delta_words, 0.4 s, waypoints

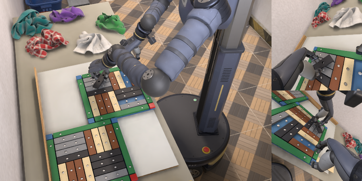R -22 999 1108, 8 100 3, -95 9 -31, 36, tips 15 21 124, 24 72 125, 6 73 125, -10 40 66, -22 39 60. L -162 997 996, 1 100 0, 92 -1 -40, 22, tips 15 -28 124, 24 -65 125, 6 -65 125, -10 -43 56, -22 -41 51. Base. Camera 1810, 0 74 68, 100 0 0

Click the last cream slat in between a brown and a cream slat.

R left 15 away 35 tipnear 1 tipleft 1 close 1t500500500i500501500m500500500r500500500l500500500 L right 59 down 1 near 38 cw 18 close 15t501481494i499511497m500510496r500500500l500500500
